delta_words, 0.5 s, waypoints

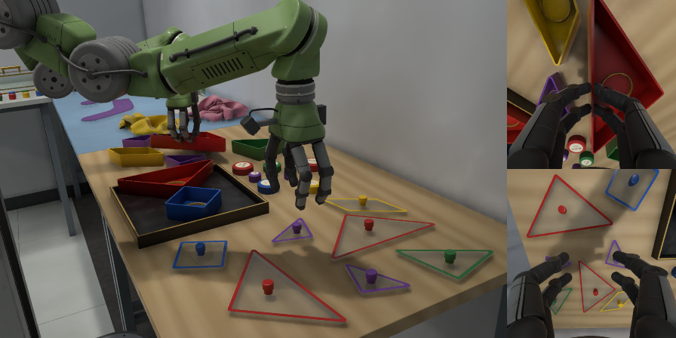R 56 309 690, 0 100 0, -44 0 90, 64, tips 18 -40 147, 18 40 147, -18 40 147, -18 -40 147. L -208 375 1228, 0 100 0, 39 0 92, 0, tips 18 6 147, 18 -7 146, -18 -6 145, -18 7 146. Base. Camera 444, -2 36 93, 100 5 0

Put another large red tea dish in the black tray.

R right 0 tipaway 0 open 1t500500499i500500500m500500500r500500500 L left 28 up 37 near 119 cw 15t500474484i500534477m500532478r500467477 B500500500
